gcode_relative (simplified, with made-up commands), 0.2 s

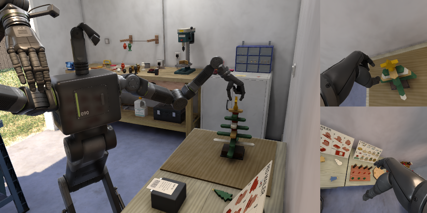R 439 -261 603, 0 0 -100, 100 0 0, 96, tips 15 -12 123, 21 106 124, 4 106 125, -13 107 122, -28 104 102. L 311 712 317, 12 -13 -98, -73 -69 0, 23, tips 15 -21 124, 15 -73 125, 6 -44 72, -10 -41 62, -21 -39 56. Base. Camera 1117 -381 739, -77 55 -33, 60 80 -4

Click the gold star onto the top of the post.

T2 G91 G1 X-7.5 Y-1.9 Z1.3 A-0.1 B0.4 C-0.4 S23.2
T2 M100 (middle) 0.1 0.0 1.2
T2 M100 (ring) 0.0 0.2 1.0
